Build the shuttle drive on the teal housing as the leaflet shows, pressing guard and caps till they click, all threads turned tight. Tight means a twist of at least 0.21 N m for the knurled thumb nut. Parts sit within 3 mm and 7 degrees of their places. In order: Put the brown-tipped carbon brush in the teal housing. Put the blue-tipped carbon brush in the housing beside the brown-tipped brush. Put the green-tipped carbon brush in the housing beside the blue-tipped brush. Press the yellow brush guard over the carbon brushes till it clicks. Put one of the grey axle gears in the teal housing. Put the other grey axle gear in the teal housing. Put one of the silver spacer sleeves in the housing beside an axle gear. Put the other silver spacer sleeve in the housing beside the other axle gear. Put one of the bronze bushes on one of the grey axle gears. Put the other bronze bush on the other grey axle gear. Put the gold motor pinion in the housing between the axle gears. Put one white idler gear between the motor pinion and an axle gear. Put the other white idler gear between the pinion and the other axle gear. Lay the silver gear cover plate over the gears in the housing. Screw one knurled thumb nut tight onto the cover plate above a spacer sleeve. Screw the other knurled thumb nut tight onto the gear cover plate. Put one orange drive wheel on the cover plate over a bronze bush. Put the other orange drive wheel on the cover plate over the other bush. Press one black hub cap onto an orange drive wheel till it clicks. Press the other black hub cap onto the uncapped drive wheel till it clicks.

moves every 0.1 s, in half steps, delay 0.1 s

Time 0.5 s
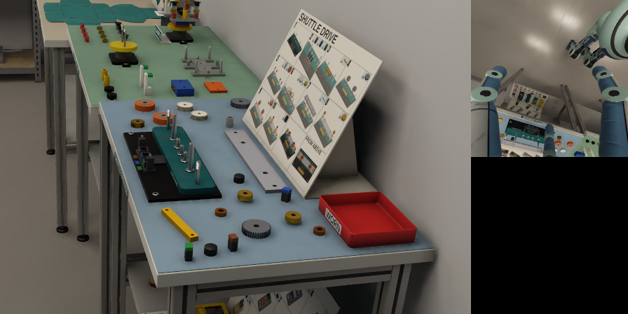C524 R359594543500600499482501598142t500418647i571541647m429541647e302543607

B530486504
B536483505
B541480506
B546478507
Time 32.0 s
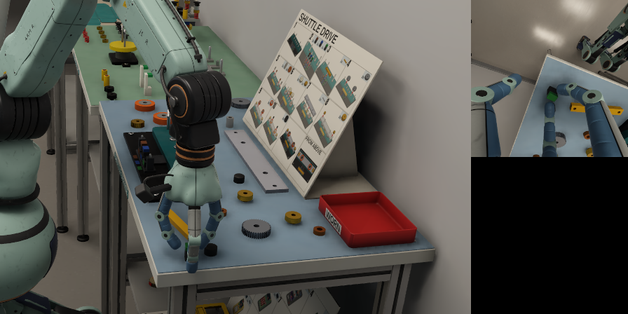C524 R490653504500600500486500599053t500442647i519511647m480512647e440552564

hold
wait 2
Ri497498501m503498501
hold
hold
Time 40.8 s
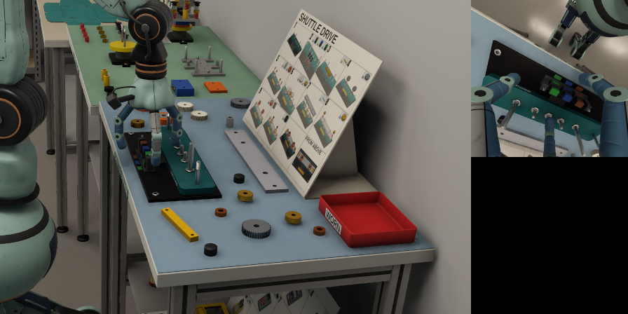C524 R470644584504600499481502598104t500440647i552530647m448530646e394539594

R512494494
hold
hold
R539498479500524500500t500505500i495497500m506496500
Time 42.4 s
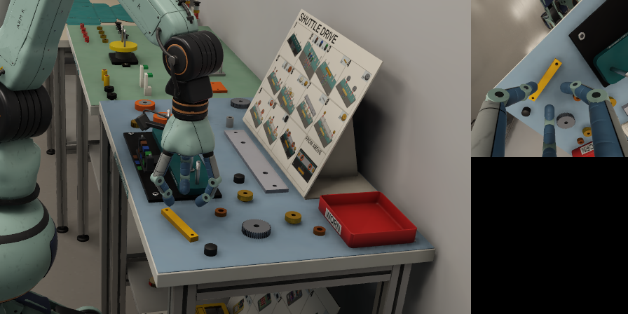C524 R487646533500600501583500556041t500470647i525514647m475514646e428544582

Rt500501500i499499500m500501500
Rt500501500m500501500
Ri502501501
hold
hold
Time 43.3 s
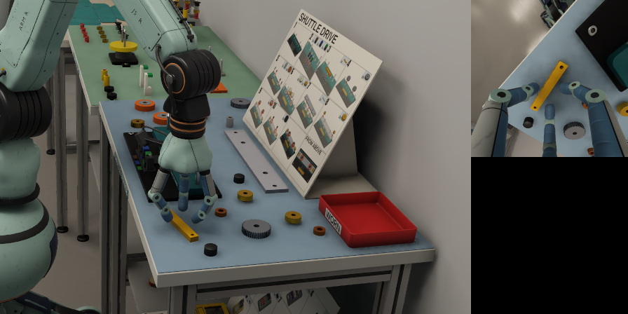C524 R486655533500600500585500553037t500473647i523513647m477514646e431545580

R499516502
hold
R498500499
hold
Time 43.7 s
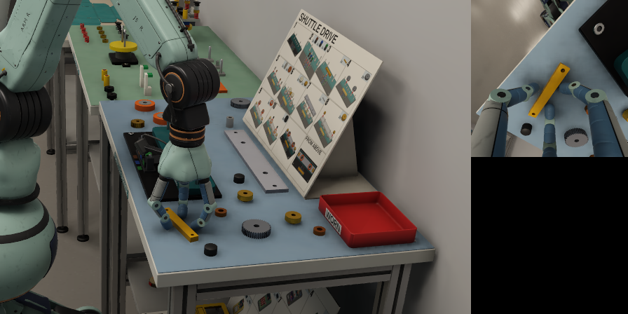C524 R486657533500600500585500553037t500473647i523513647m477514646e432546580

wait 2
Rt500505500i495497500m503498501
hold
Rt500505500m504497500
Rt500505500i495497500m505497500
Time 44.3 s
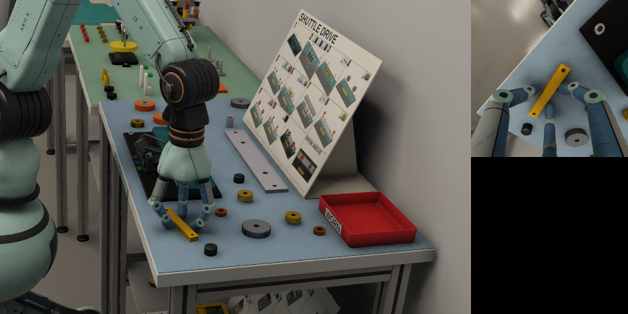C524 R486656532500600500585500553031t500477647i520511647m479513647e432546580

Rt500505500i495497500m505497500
Rt500505500i495497500m505497500
Rt500500499i499499500m505497500
Rt500500499m506496499
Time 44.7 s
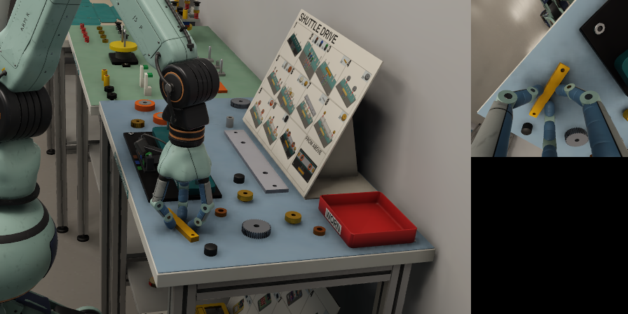C524 R486656533500600500585500553023t500481647i516510648m483510647e432546580

Ri500500499m506496499
Rm506496499
Rt500504498i493496497m504497497
Rt500510495i486492493m511493493
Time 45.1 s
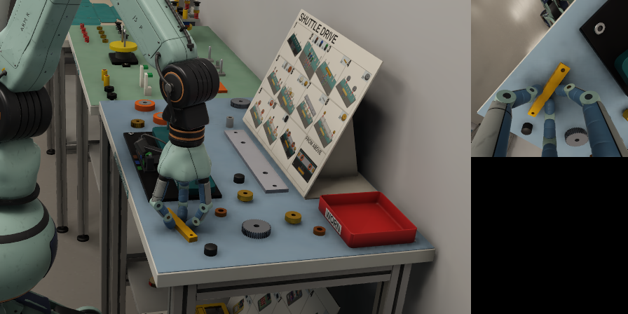C524 R486656532500600500585500553021t500479647i516510647m486509647e432546580

Rt500516493i481488490m517489489
Rt500516493i485490491m516488490
Rt500516492i492490494m510489493
R500498500t500515493i489490492m512490491
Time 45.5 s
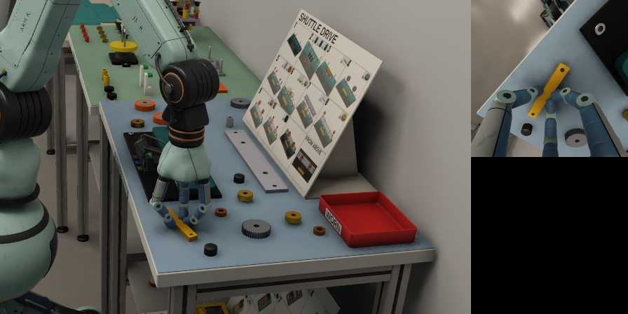C524 R486657533500600500585500553010t500481646i507507644m493507644e432546580

R502488501
R502474501
R502460511500502500500
R505444531500506500500
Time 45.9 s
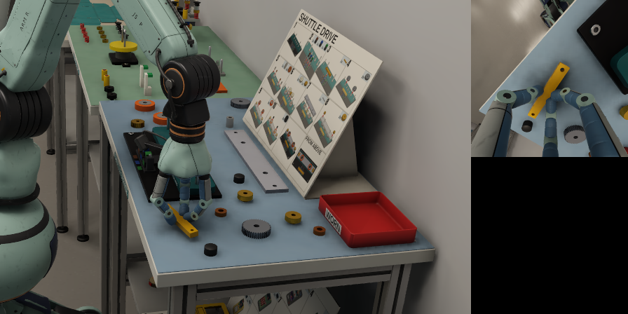C524 R486654533500600500585500553010t500481646i507507643m493507644e431545581

R511440557500508500500
R515450579500510500500
R514460591502510501500
R512464594502510501500
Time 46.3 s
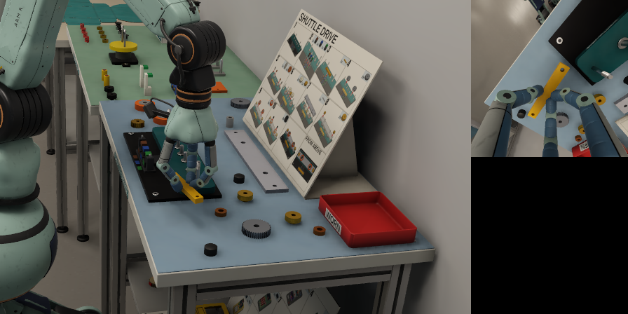C524 R488641547500600499588500547010t500481646i507507643m493507644e421542589

R504468598503510500500
R493474597503510500500
R475482595502510501500
R457490592502510501500
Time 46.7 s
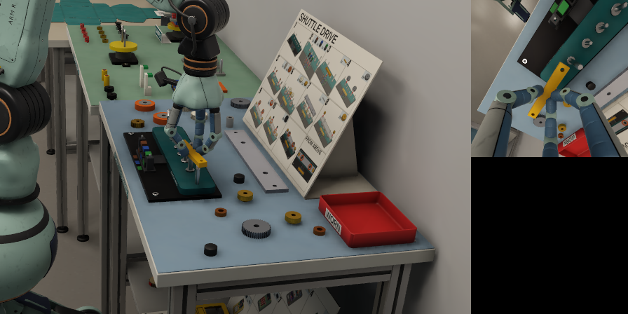C524 R488634568500600499592500540010t500481646i507507643m493507644e410540594

R441500583502512501500
R429508573502512501500
R425516565503510500500
R426522560503508500500
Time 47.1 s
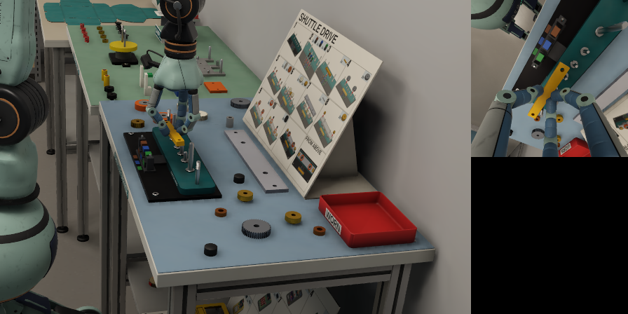C524 R477634584500600499595500533010t500481646i507507643m493507644e397539594

R443526546502506501500
R471532524
R490530508
hold
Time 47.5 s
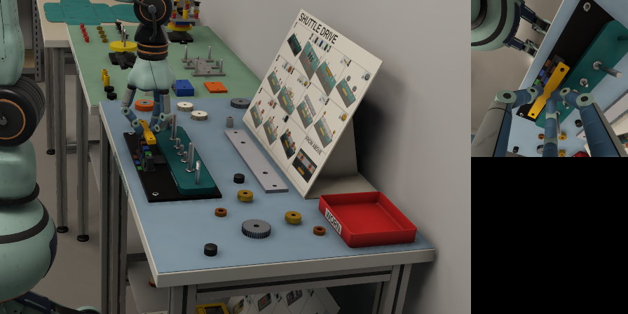C524 R465641593500600500596500528010t500481646i507507643m493507644e388539590

R499504502
hold
R500500500
hold
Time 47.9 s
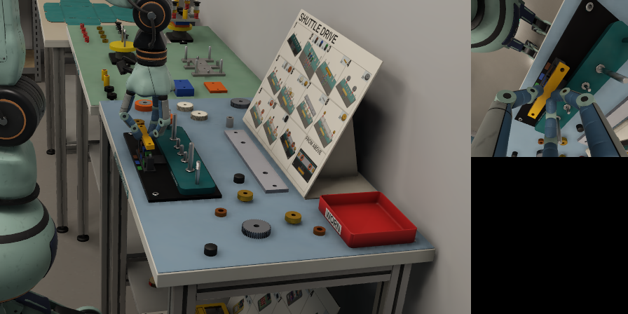C524 R465642593500600500596500528010t500481646i507507643m493507644e388539590

hold
R503504502499502509500
R506510502498502516500
R506512502
R502512501500500503500
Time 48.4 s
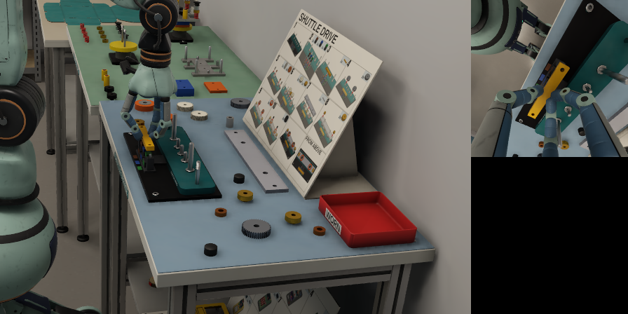C524 R465644594493600499596507528010t500481646i507507643m493507644e394539591

R497512500
R500512500
R500508500
hold
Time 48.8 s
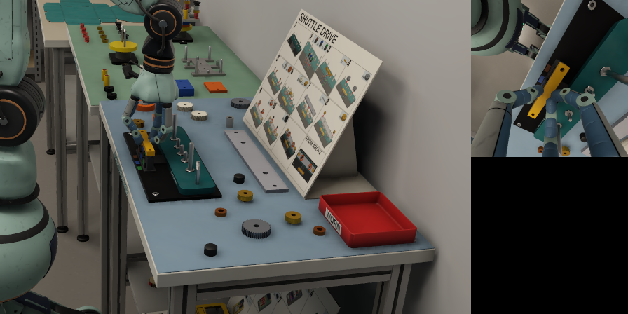C524 R465646594493600500596507528010t500481646i507507643m493507644e396539591

R500500500
hold
Rt500518491i486488489m515488488
Rt500528484i476482478m525482477
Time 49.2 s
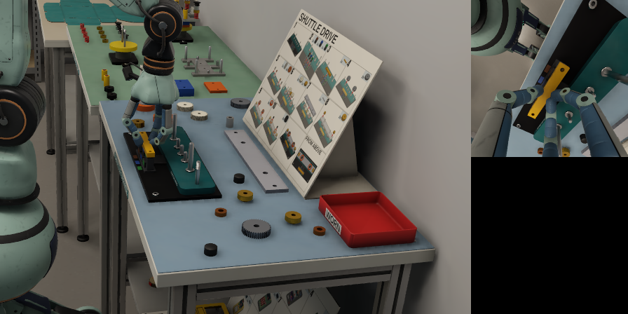C524 R465646594493600500596507528010t500481646i507507643m493507644e396539591

R500502500t500531481i473481473m528480473
R500508500i472480473m528480473
R500512500
R500514500m527480473
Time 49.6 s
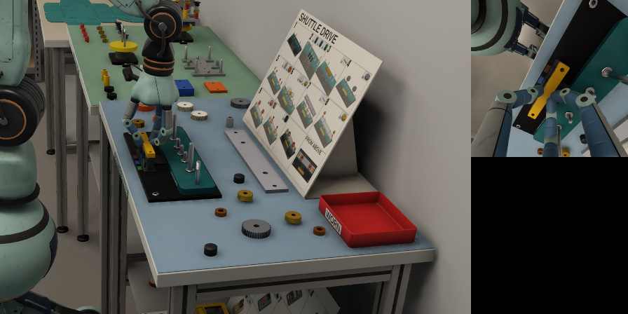C524 R465647594493600500596507528008t500481646i505507643m495507643e396539591

R500518500
R500520500
R500520500t500531481
R500520500
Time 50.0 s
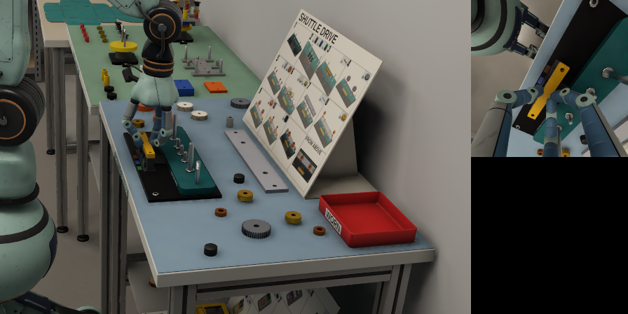C524 R465647594493600500596507528008t500481646i505507642m495507643e397539591

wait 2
R500510500
R500502500
R500498500
R500494500
hold
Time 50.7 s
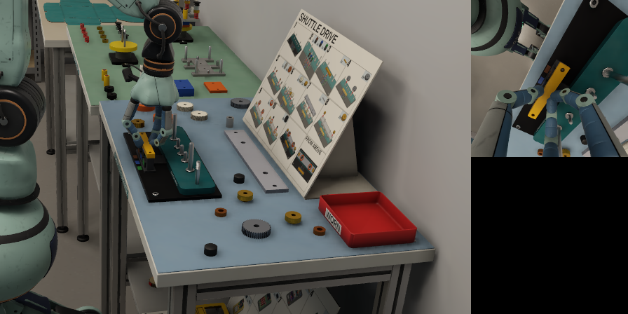C524 R465647594493600500596507528008t500482646i505507643m495508643e396539591

hold
Rt500524487i478484481m522484481
Rt500508497i492494495m508494495
Rt500499500i501500500m499500500
Rt500497500i503502500m497502500
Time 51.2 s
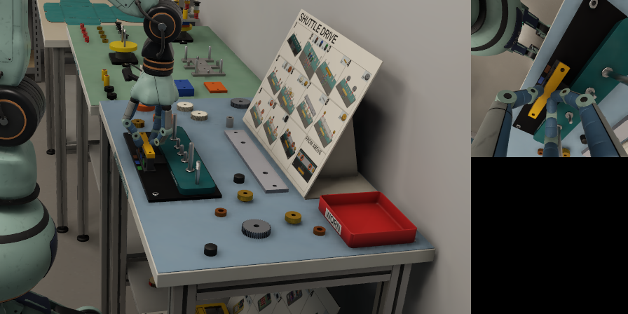C524 R465647594493600500596507528009t500481646i506508644m494508644e396539591

Rt500496500i504503500m496502500
Rt500491499i512505501m488505501
Rt500492500i513504502m487504502
Rt500498500i511503502m488503502
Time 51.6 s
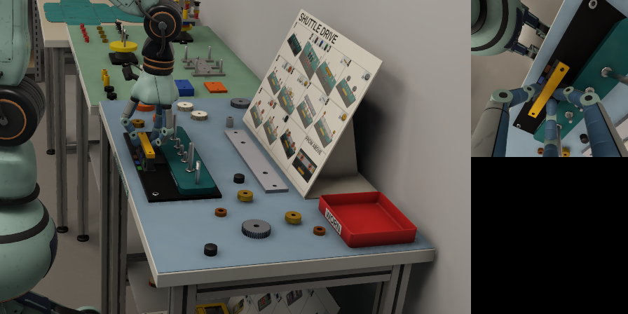C524 R465646594493600500596507528029t500472646i516512645m485512645e396539591

R500498500i507501502
R500486500m496501501
R502472501
R504450508
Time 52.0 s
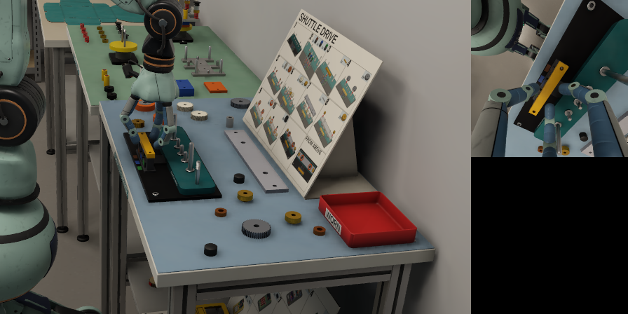C524 R465644594493600500596507528036t500473646i522513646m478513646e395539591

R511436522
R525452552
R538482581500500500500
R546496594
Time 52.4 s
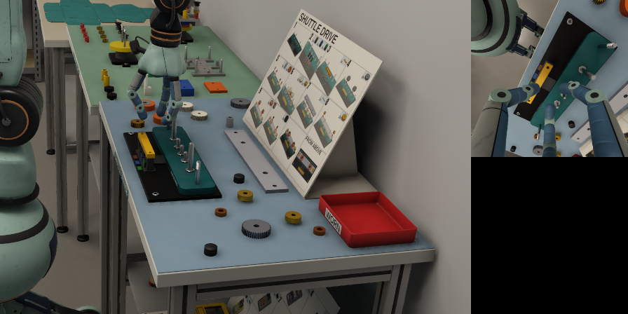C524 R470633604493600499596507527036t500473646i522513646m477514646e396539588

R547500597501500498500
R546502598
R546504598502500497500
R546504598
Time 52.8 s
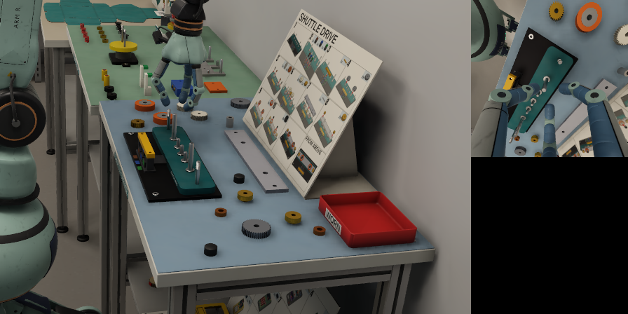C524 R479633623494600499596506527036t500473646i522513646m477514646e408539589

R547502597
R545502595501500498500
R546504598502500497500
R546504598502500497500
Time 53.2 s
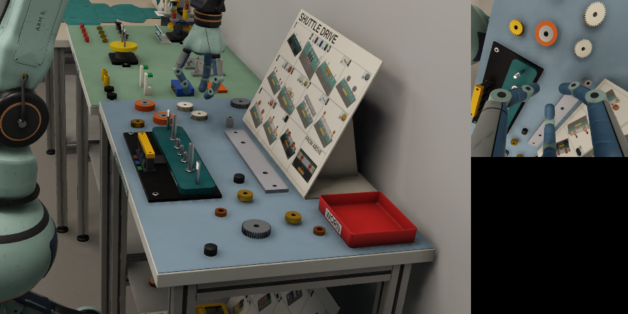C524 R489633644495600499596505527036t500473646i522513646m477514646e423543597

R547502597
R545504595502500497500
R545504595
R547502597
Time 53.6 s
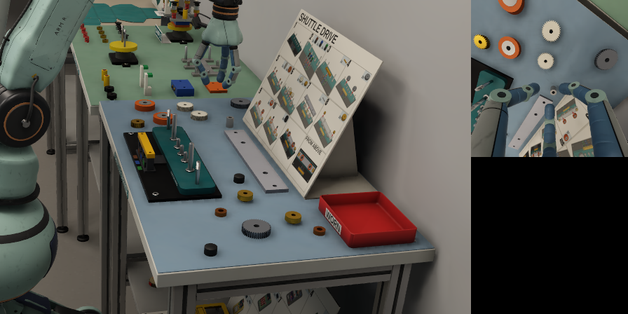C524 R500633668497600499596503527036t500473646i522513646m477514646e439552613

R547504597501500498500
R545512595501500496500
R543524592
R533548572
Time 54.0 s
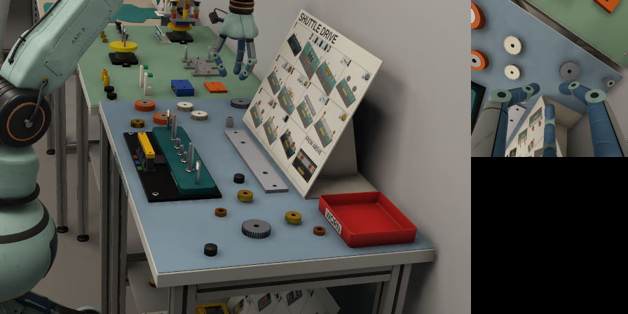C524 R510635689499600499596502527036t500473646i522513646m477514646e450567629

R524570549502498497500
R513566526
R504546508501500498500
R500526500i501500500
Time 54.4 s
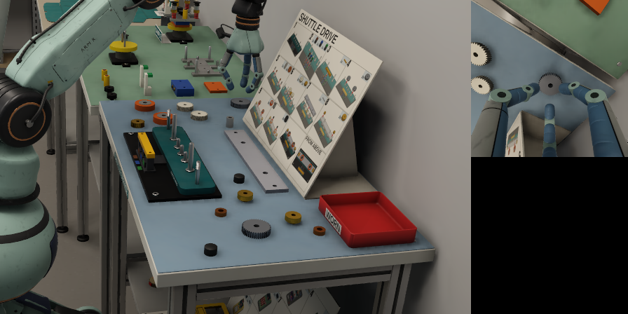C524 R513647696500600500596501528036t500473646i522513646m477514646e453574634

hold
hold
hold
hold
R502516501t500489500i510506500m490505500
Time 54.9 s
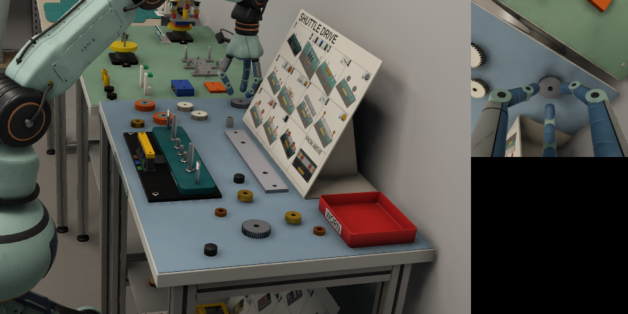C524 R513649696500600500596500528037t500473646i523513646m477514646e454575634

R504532501
R504534501i508505500
R503528500
R500516500t500499500
